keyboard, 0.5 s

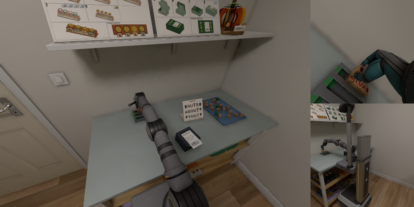R -161 590 728, -5 99 13, -35 -14 93, 11, tips 13 22 104, 13 54 105, 6 38 53. Base. Camera 676, 0 61 79, 100 0 0

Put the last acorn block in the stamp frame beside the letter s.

> d1 x11 B 0 8 0.0
